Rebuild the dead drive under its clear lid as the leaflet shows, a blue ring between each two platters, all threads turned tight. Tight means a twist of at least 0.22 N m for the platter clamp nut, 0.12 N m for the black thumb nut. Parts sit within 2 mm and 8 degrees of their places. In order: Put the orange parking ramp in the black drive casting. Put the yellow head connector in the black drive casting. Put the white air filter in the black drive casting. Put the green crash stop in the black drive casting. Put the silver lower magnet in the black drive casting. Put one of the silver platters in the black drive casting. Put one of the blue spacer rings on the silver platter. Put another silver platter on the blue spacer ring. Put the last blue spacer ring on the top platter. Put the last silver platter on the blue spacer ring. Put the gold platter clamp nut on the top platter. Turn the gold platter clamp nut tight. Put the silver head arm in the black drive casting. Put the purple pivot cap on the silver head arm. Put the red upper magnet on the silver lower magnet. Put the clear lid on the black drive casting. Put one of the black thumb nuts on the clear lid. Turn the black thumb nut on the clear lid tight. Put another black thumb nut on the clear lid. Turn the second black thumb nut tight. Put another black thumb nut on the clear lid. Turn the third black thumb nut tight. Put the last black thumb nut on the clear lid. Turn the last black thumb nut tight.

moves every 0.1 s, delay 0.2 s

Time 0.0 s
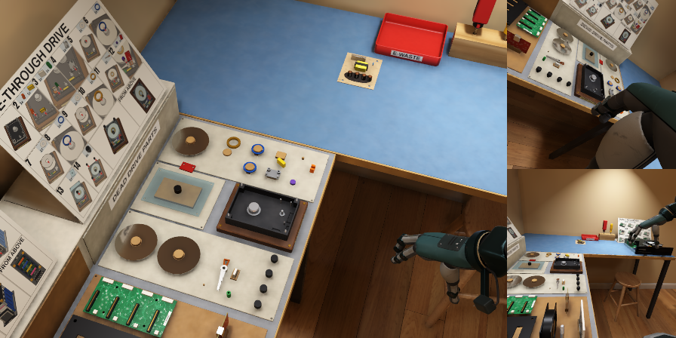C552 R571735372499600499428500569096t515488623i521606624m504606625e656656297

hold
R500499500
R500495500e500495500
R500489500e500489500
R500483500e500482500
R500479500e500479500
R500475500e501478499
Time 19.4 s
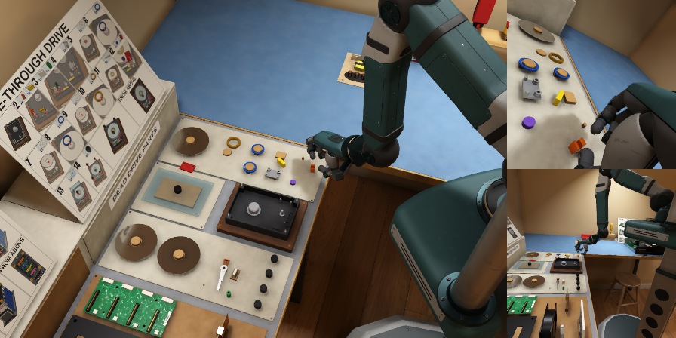C552 R535784474475597505457485589012t517528607i517566608m507544574e560650452

R503501500490515510500
R504501500490514509500
R504502500491513508500
R503502500492511507500
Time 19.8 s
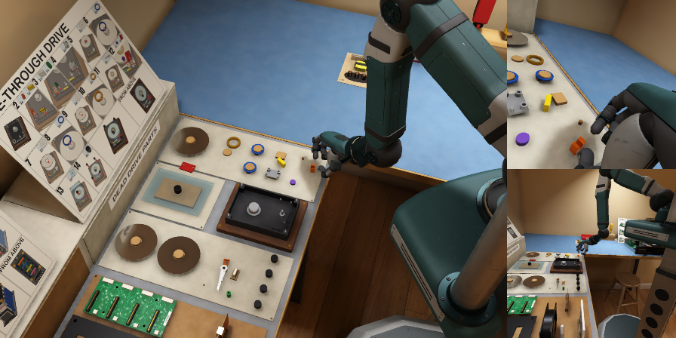C552 R535784474462592498478494597012t517528607i517566608m507544574e561651453

R502501500495507505500
R501500500498503502500
hold
R500500500
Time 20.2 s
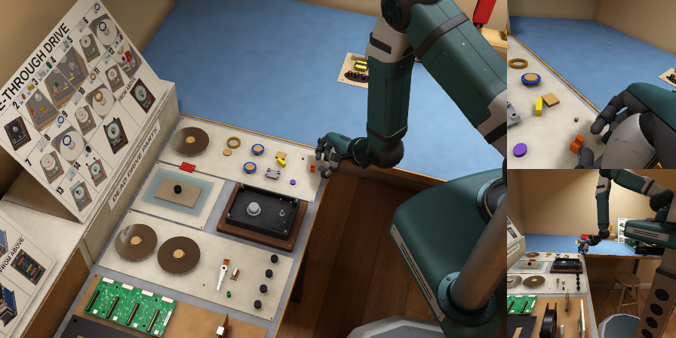C552 R536784474455589495490500599012t517528607i517566608m507544574e561651454

R499500501
R494501502
R490503503500499501500
R492507503
R496510502
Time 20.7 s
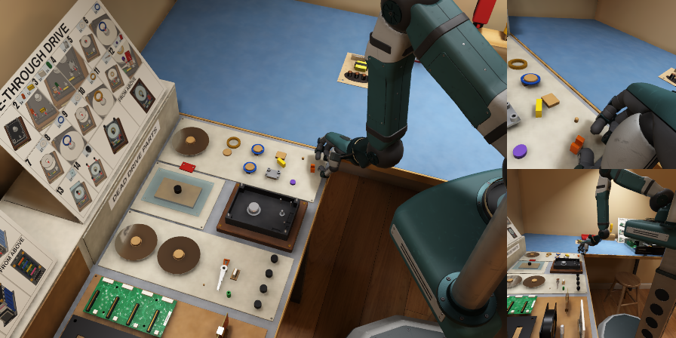C552 R534785474454589495489500599012t517528607i517566608m507544574e560652453

hold
R500503500
hold
hold
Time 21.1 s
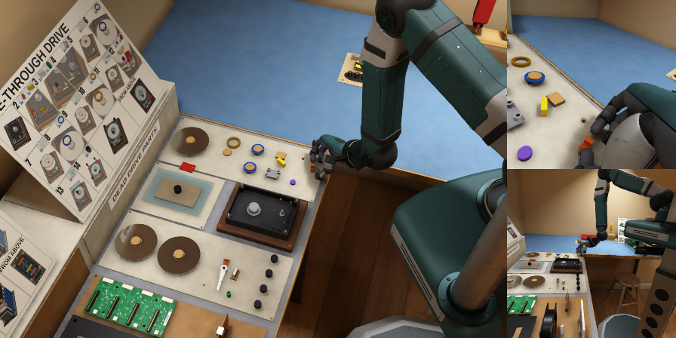C552 R533788475454589495489500599012t517528607i517566608m507544574e559655454

Rt501505500i501495500
hold
Ri501495500
Ri501495500
Rt500501500i501495500
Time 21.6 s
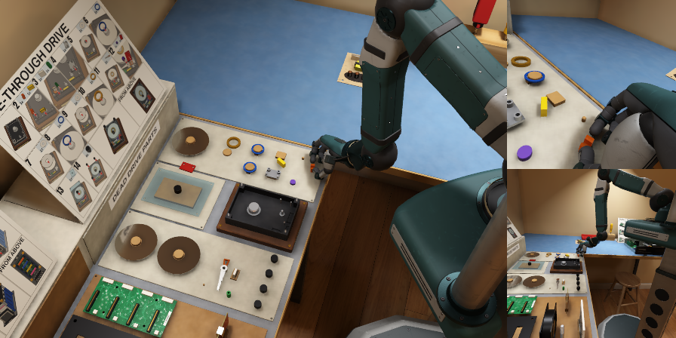C552 R533788475454589495489500599006t518532607i518562608m507544574e559655454

Rt500498499i500499499
Rt500501498i500498498m500500499
Rm500500497
R500500500500498498500t500503499i500496499
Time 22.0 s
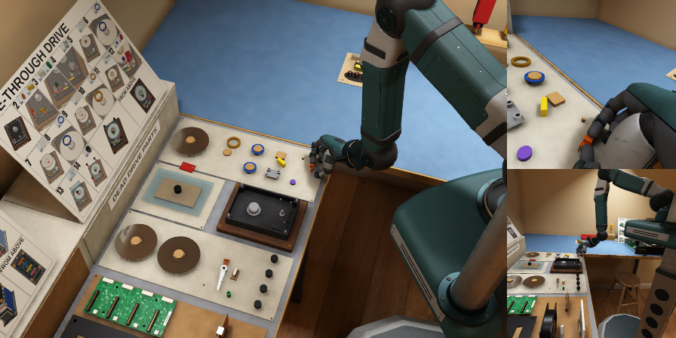C552 R533788475454589495489500599005t518531606i519559608m507544574e559655454

R499499500502489490500m500500497
R497499501505479481500t500501499i501497499m500500497
R497499501507473477500i501497499m500500497
R497499500508472478500
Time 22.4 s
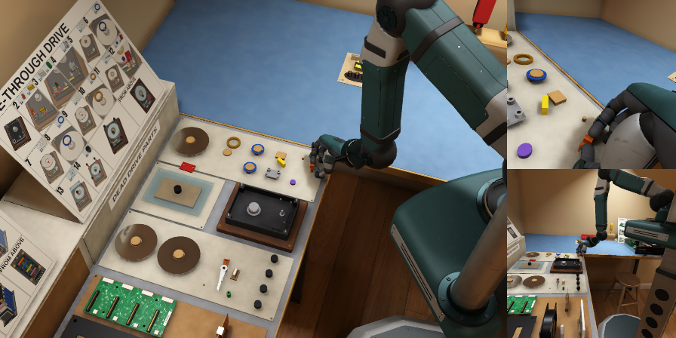C552 R533788475463593493479499598004t518532607i518559608m507544570e560651453

R497499500509472481500
R497499499510474484500
R498500499507483490500
hold
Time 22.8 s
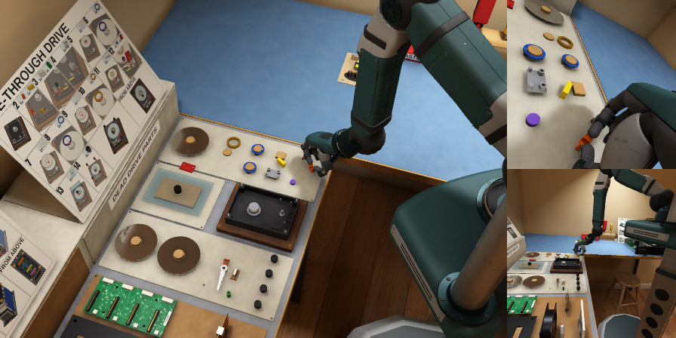C552 R533787475494600496443500582004t518532606i519559608m507544568e559647450

R500500500
R500500500500500500500
hold
Ri500498499
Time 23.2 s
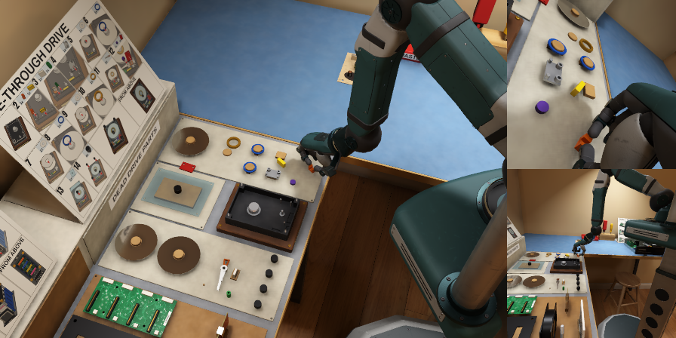C552 R533787475500600500435500576004t518532606i519559608m507544568e559647449

Rt500501500i500499500
Rt500499500i500501500
Rt500496501i500503500
Rt500494501i500506500
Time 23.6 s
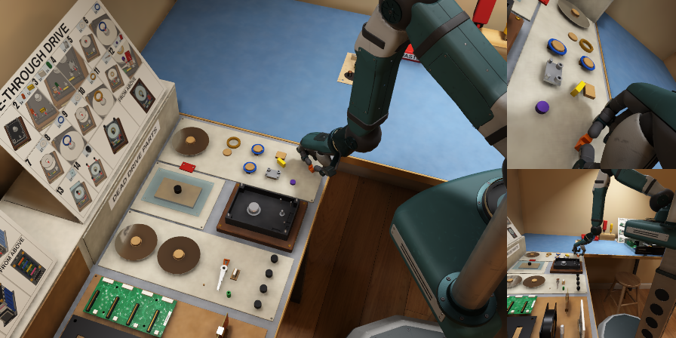C552 R533787475500600501435500576004t518532607i519559608m507544568e559647449

Rt499497500i499507500m500500503
Rm500500504
Ri499502500m500500505
R500499500
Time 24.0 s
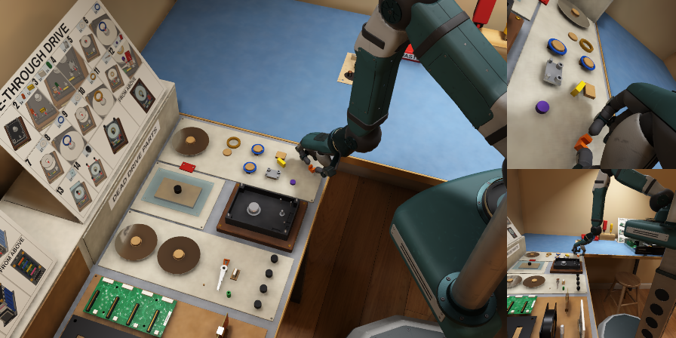C552 R533787475500600501435500576012t518527607i518565608m507544570e559647449

R500494500
R500490500
R500492500
Rm500500501
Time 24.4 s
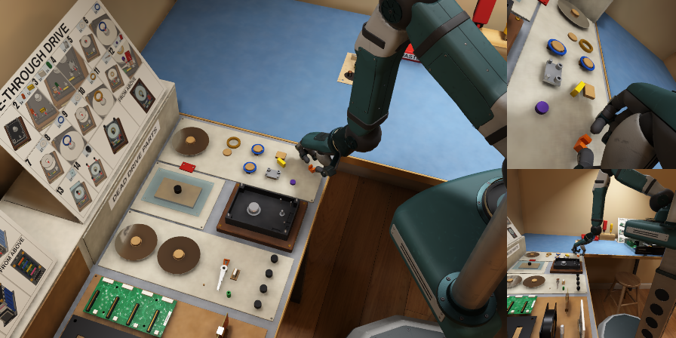C552 R533786475500600501435500576012t517528607i518566608m507544573e560645449

R500499500
hold
hold
R500501499498503502500
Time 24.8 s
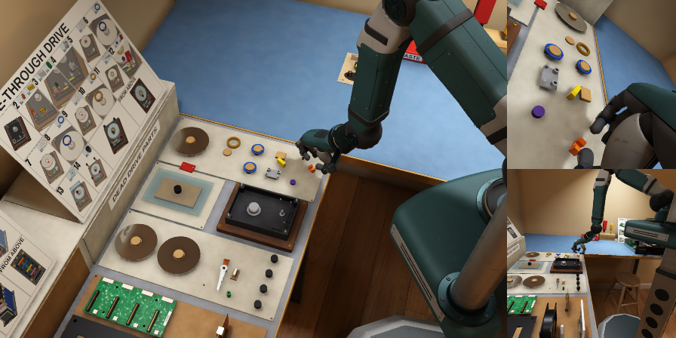C552 R533784475500600501435500576012t517528607i518566608m507544574e560644448

R500503499497506503500
R500506499498505503500
R500509500
R500507500
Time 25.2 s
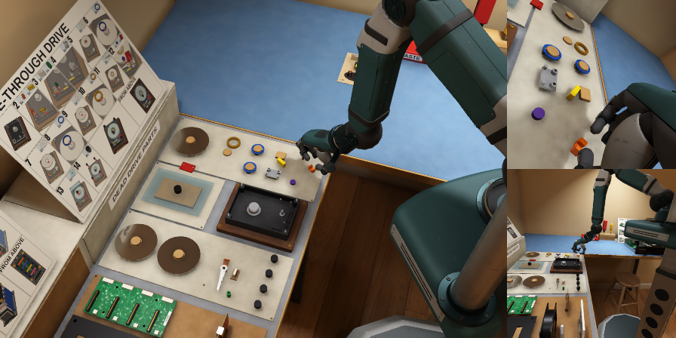C552 R533785475498600498439500579012t517528607i518566608m507544574e560645449

hold
hold
R501500500t500505500i500495500
hold
Ri500495500
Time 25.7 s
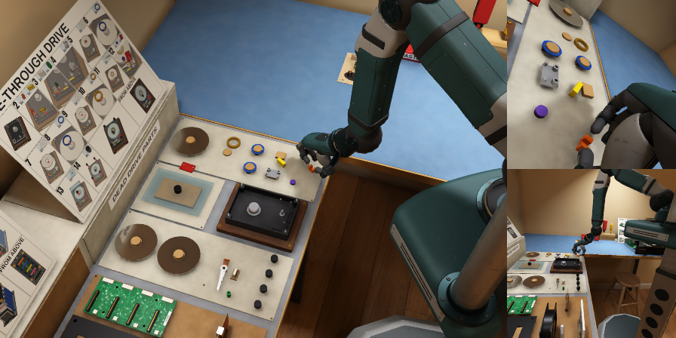C552 R533787474497600498439500579012t517528607i518566608m507544574e559647450

Ri501495500
Rt500501500i501495500
Rt500502500i501494500
Rt500500499i500498499m500500499
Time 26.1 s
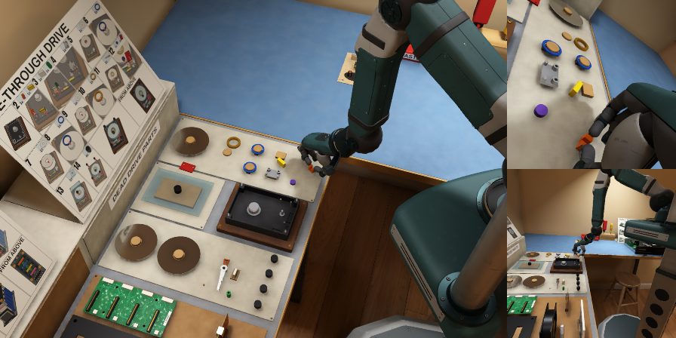C552 R533787474497600498439500579004t517533607i518560608m507544574e559647450

Rt501502498i501497497m500500497
R500500500t501503497
R499494499t501505498i501495498m500500497
R498488498499500500500m500500497
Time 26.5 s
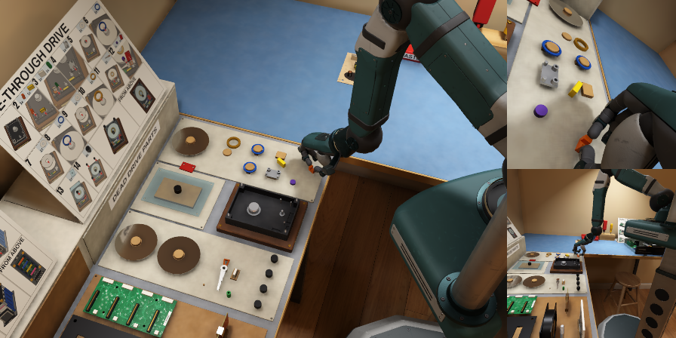C552 R533787474497600498439500579004t518532606i519559608m507544572e559647450

R497487495499499499500m500500497
R495488491499497498500i500494497m500500497
R489484481498493497500
R483478470497490495500i501494497m500500497
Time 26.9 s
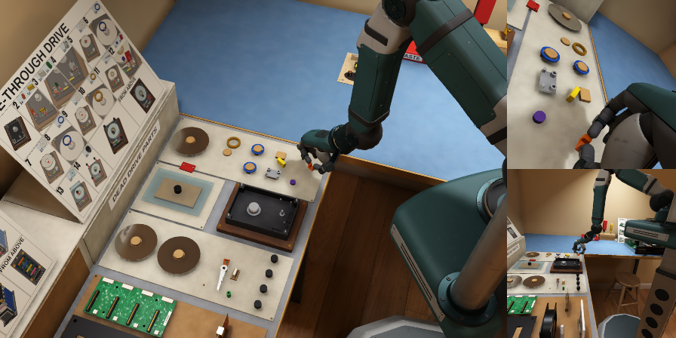C552 R532783473498600497438501579004t518533607i519559609m507544569e560642447

R478479459496486493500
R474484453495484492500m500500497
R471491450495482492500
R470495449496482492500
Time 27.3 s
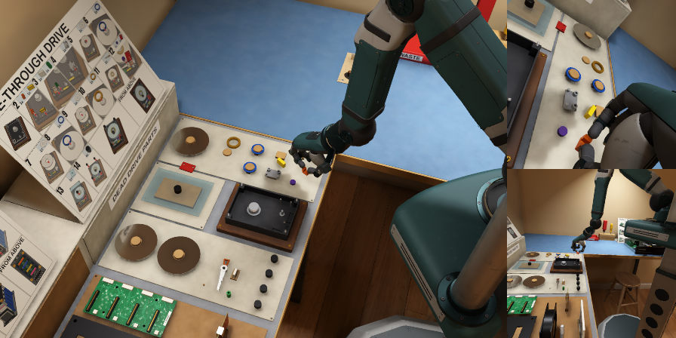C552 R525776460506600493427509568004t518532607i518559609m507544566e557633435

R471498448496482491500m500501498
R471499449496482491500
R474502455497484493500
R479506463498487494500
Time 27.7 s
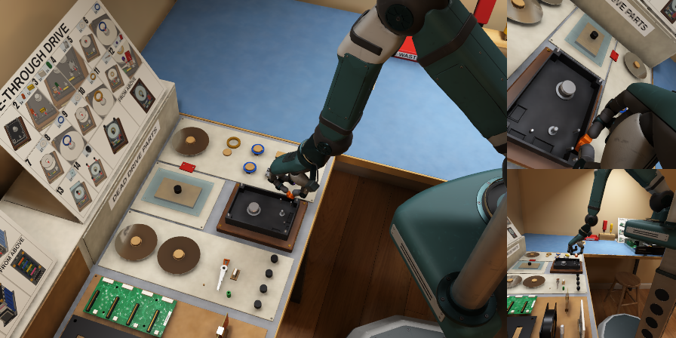C552 R515774440520598490414522546004t518532607i518559609m507544563e550631422

R487508476498492496500
R493507487
hold
hold
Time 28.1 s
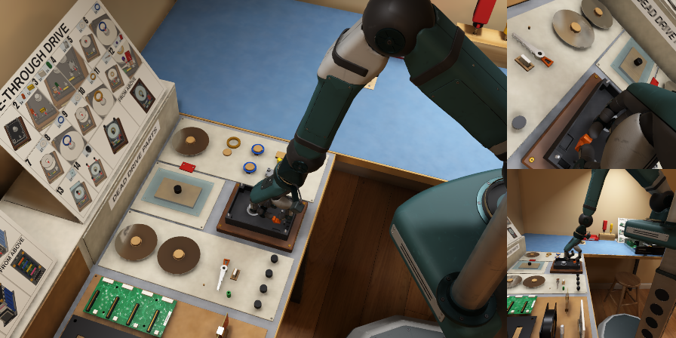C552 R508776428529595492410530532004t518532607i518559609m507545563e545633417

R500500499
hold
R500501500
R500504500500499500500
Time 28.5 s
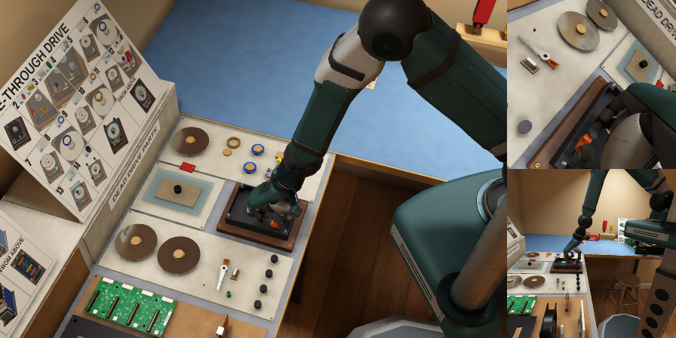C552 R507776427529595492410530532004t518532607i518559609m507545563e545634416

R501508500
R501510500
R500508500
R500506500500500500500
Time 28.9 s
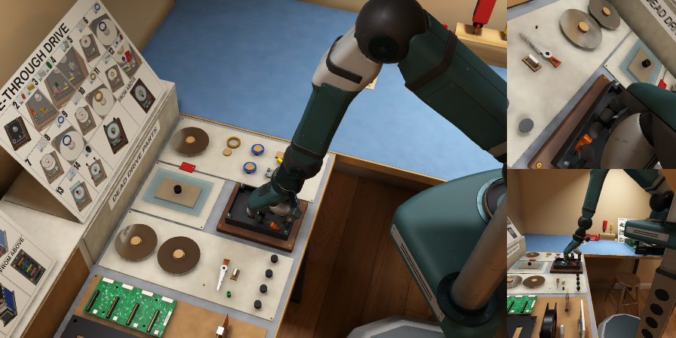C552 R508779427529595492410530531004t518532607i518559609m507545563e543636417

R500505500
R500504500
hold
hold
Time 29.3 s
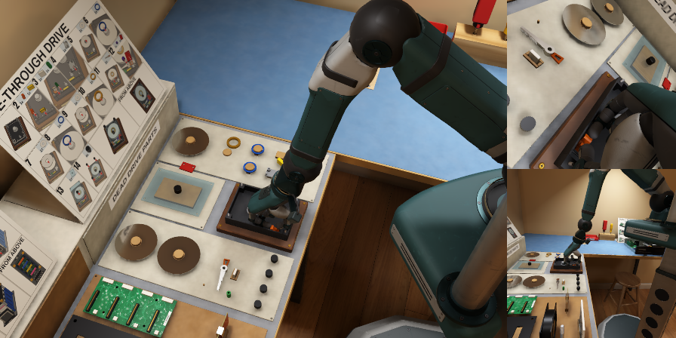C552 R507781427529595492410530531004t518532607i518559609m507545563e542638417

R500500500
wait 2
Rt500502499i501497499
Rt500501500i500499500
Rt500498500i500502500
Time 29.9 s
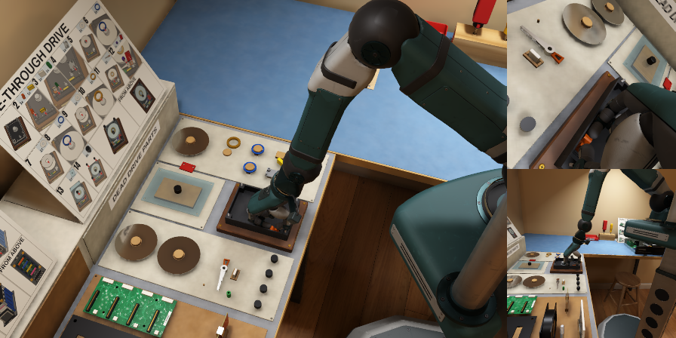C552 R507782427529595492410530531004t518532607i519559609m507545563e542638417

Rt500495501i499505499
Rt500494500i499508499m500499503
Rt500497499i499506499m500499507
Rt499500499i499503500m500498507
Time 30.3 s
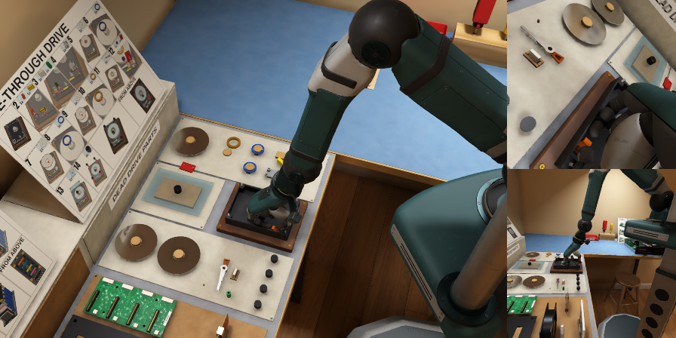C552 R507782427529595492410530531011t518528608i518563608m507545563e542638417

Rm500499507
Rm499500505
Ri500499500
R500497500m500501502
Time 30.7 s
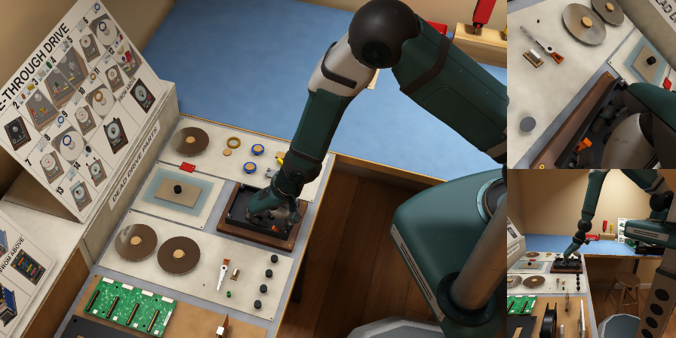C552 R507782427529595492410530531012t517528607i517566608m507543572e542638417

R500491500
R504489499
R510492497500502502500
R515496495500504503500
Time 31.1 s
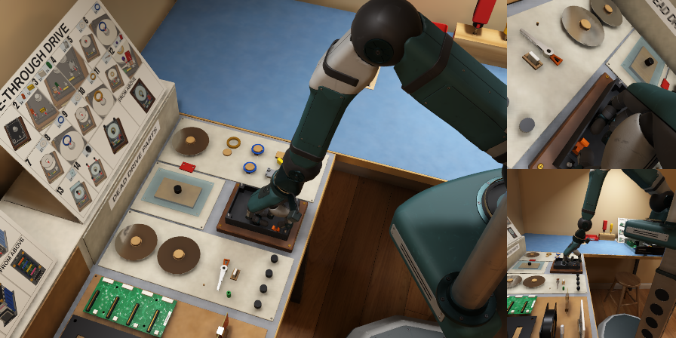C552 R508779427529595492410530531012t517528607i517566608m507544574e544636417

R516498494500505503500
R513499496500503503500
hold
hold
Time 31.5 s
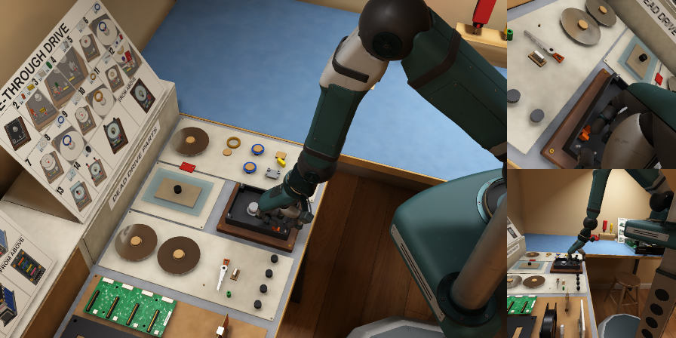C552 R513778425524597491410526536012t517528607i517566608m507544574e545633416

hold
hold
R500505500
R500509500
R500511500
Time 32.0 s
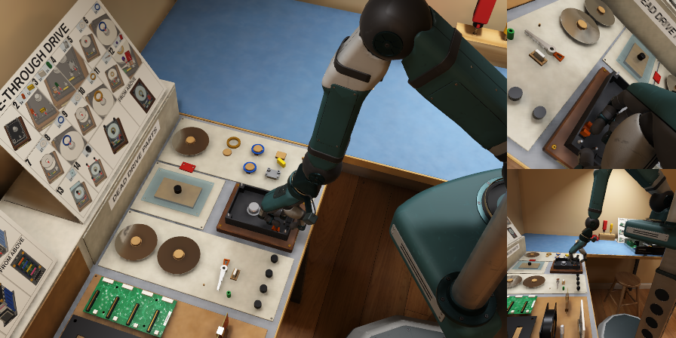C552 R514778425524597491410526536012t517528607i517566608m507544574e545634417

R500510500
R501510499
R503511499
R503510499i499503503
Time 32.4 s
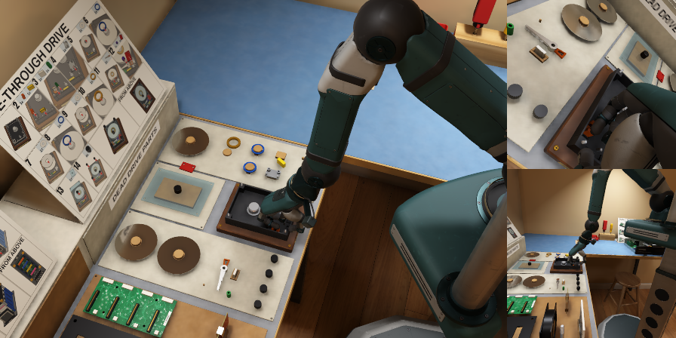C552 R513781425523597491410525536011t517528607i518563606m507544574e543637417

R504508498499500498500i499505504
R504503498
R504497498i498506506
R503492499i499506505
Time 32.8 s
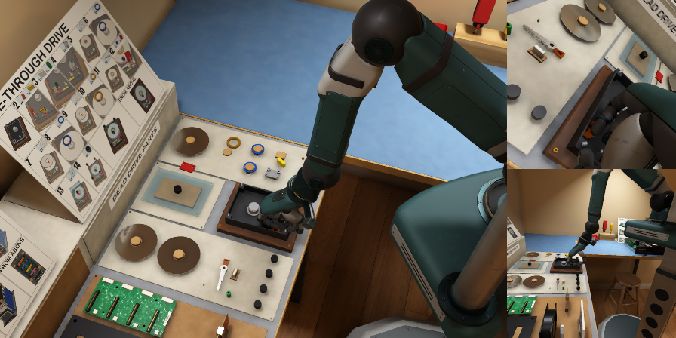C552 R513782426522597491410523537010t517528607i518563605m507544574e543637417

R502489499i499505504
R500491500i500501500
R500496500i500497498
hold
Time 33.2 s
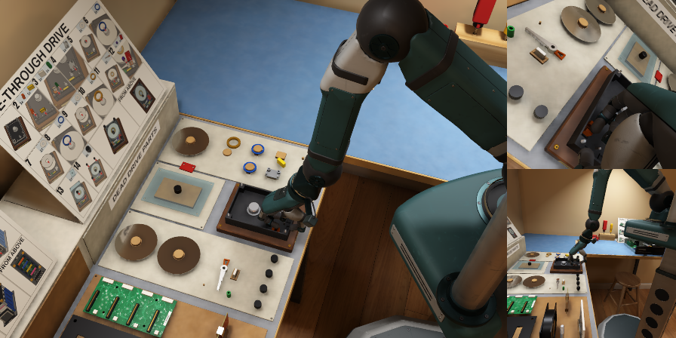C552 R514778425523597490410525536013t517528607i517569611m507544574e545633416

hold
R501496507500503501500t500494500i500505499
R501493515500506502500
R501494527500511504500
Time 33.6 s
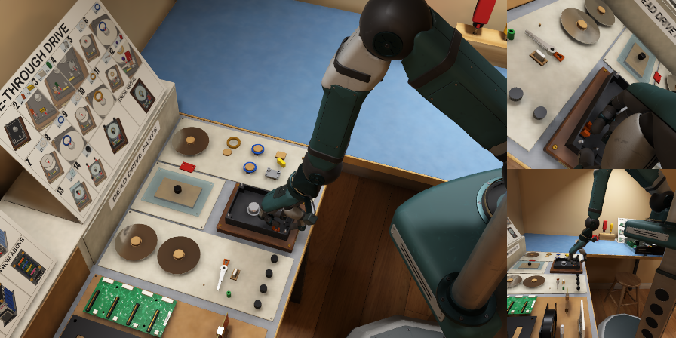C552 R514778425524597490410526536012t517528607i517566609m507544574e546633417

R502497537500515506500
R503501544500517507500
R503504547501518507500
R503506549501518508500
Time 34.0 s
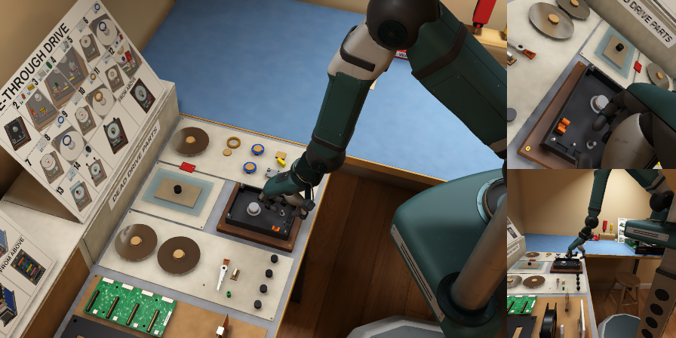C552 R514776437515598487417520551020t517522607i517572608m507544574e549633424

R504507551502518508500
R504508552502517509500
R504508552502517509500
R504509550502516508500
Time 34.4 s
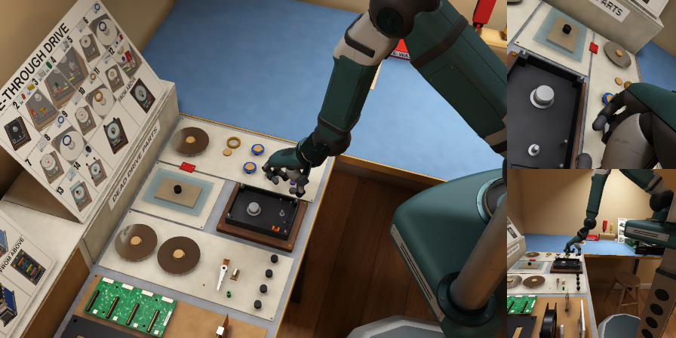C552 R514778456501599486430511571021t517522607i517572608m507544574e552638435

R505510545502514507500
R504511536502510506500
R503510525502507505500
R502506514
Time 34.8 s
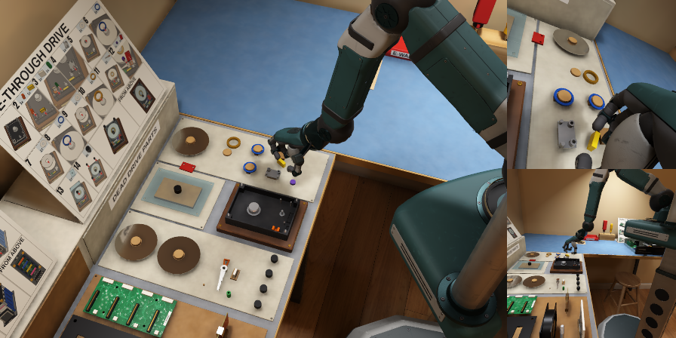C552 R515782475487599489446503584021t517522607i517572608m507544574e555645445

hold
hold
R501500500500500500500
R500501500
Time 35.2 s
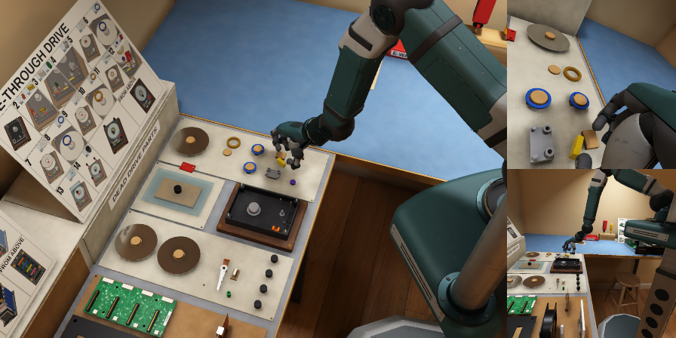C552 R515784480484598491450500587021t517522607i517572608m507544574e556648447

R498503499
R496504497500500501500
R497507497
R499509498
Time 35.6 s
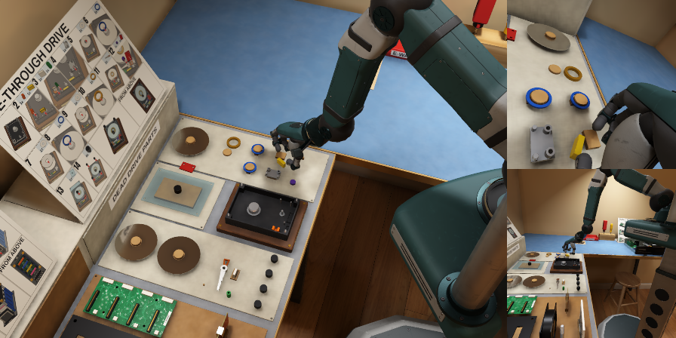C552 R514785480483598491450500587021t517522607i517572608m507544574e555649447

R500506500
hold
R500500500
hold
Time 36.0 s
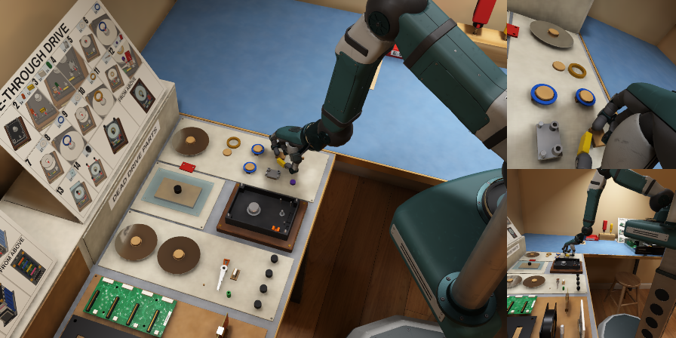C552 R514787479483598491450500587021t517522607i517572608m507544574e554651447

Rt500505500i500495500
hold
Ri500495500
Rt500502500i501495500
Ri501495500
Rt500502500i500495500
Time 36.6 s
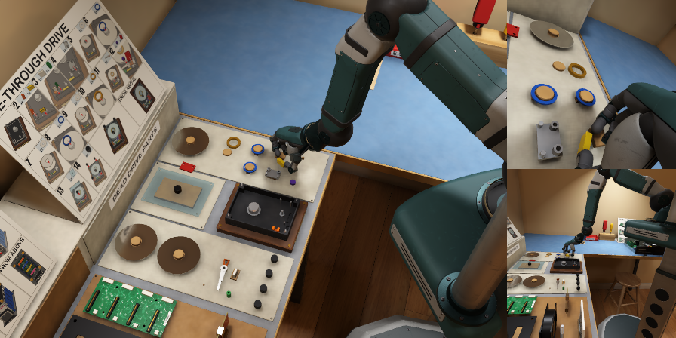C552 R514788479483598491450500587013t517527607i517566608m507544574e554651447

Ri500497500
Rt500501499i500498499
R500500500499502501500t500502498i500497498m500500497
R501501500496511508500
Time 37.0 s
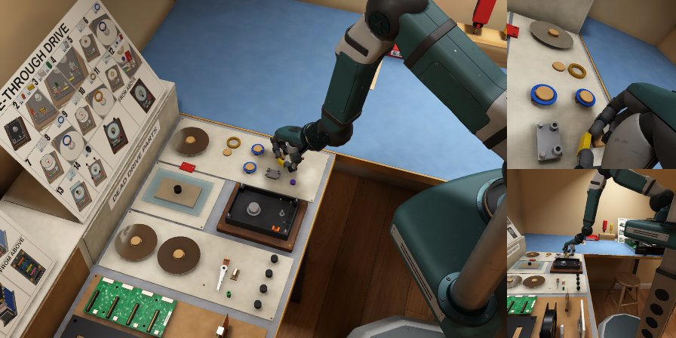C552 R514787479483598491450500587011t517528607i518563608m507544574e554651447

R502501500493521517500t501504498i501495498m500500497
R503502499491527524500m500500497
R504502499492526526500t500504499m500500497
R503502499496517518500m500500497
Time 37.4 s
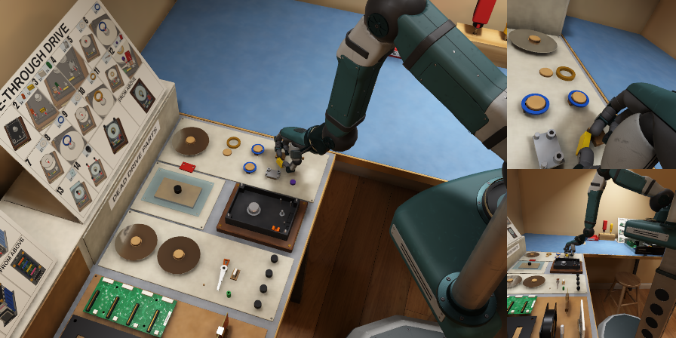C552 R513787479461592490473499596010t518529606i518563608m507544570e554654448

R502501500499507508500
Rm500500497
Rm500500497
R500500501500500500500t499501499i501496498m500500498
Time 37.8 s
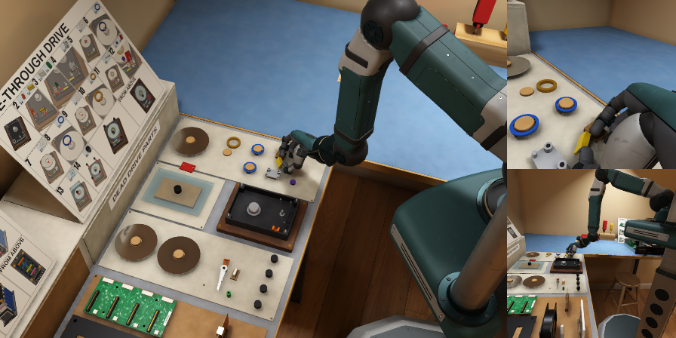C552 R514787479445583493488500599009t518529607i518563608m507544567e553658450

Ri500499500m500500501
Rt500499500i500501500m500500502
R500500500t500496501i500503500
Rt500494501i500506500
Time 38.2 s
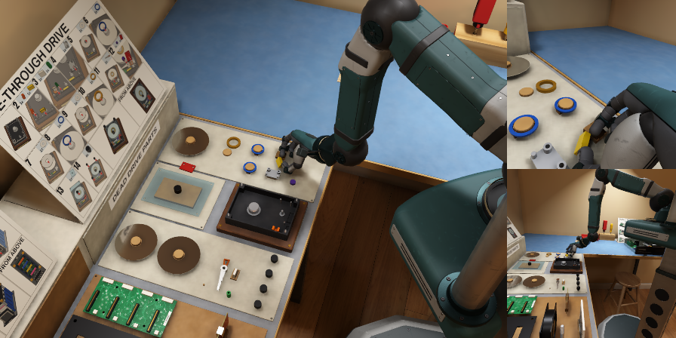C552 R514787479445583493488500599010t518529606i518563609m507544566e553657450

Rt499494500i499508500m500500504
Ri499506499m500500505
R500500500i499503499m500500505
Rm500500504
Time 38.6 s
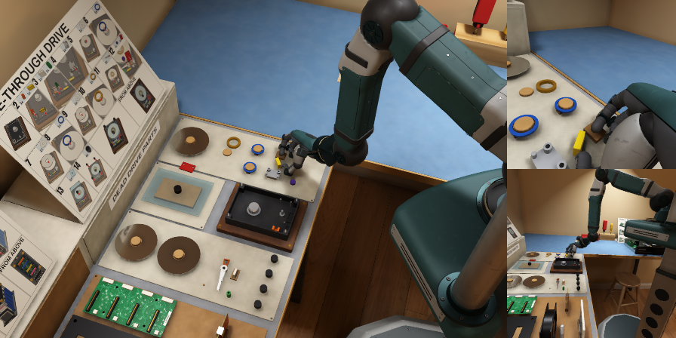C552 R514787479445583493488500599020t517522607i517571608m507544570e553658450

R501495500
R503491499
R507491497500501500500
R510494496
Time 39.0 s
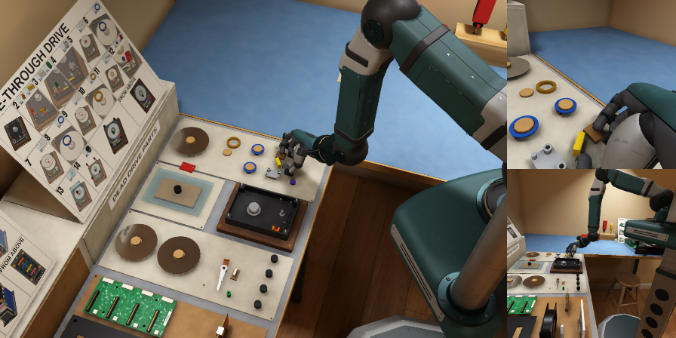C552 R514786479445583493488500599021t517522607i517572608m507544574e554656450

R507496498
R503499499
hold
hold
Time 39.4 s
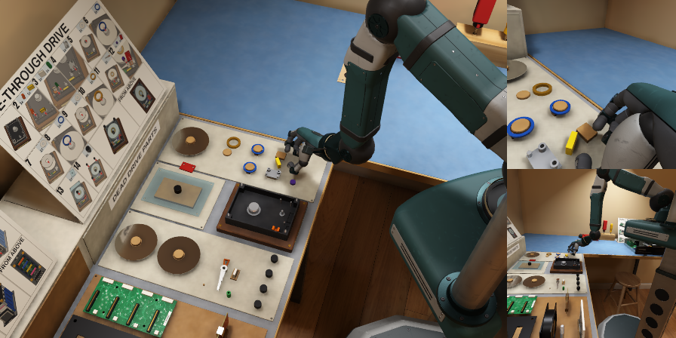C552 R517784478445583494489500599021t517522607i517572608m507544574e555654450

R499499500503496497500t500505500i500495500
R498498500506492495500
R497498500508489493500i500495500
R497498500510488491500t500502500i500495500
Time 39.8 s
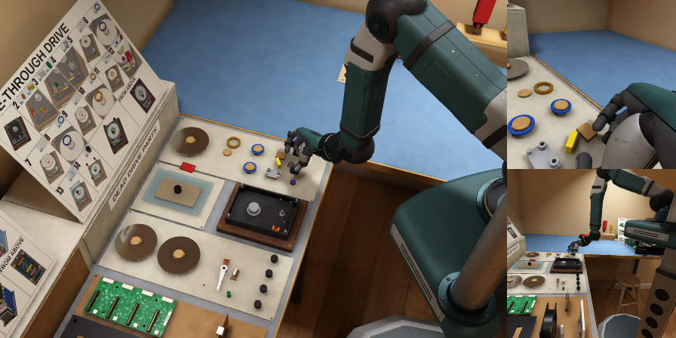C552 R517784478449586495484496599016t517525607i517568608m507544574e555654449

R497498500511487490500
R496498500511486490500t500502500i500498500
R496499500511486490500t500503500
R496499500511487491500t500500499i500498499
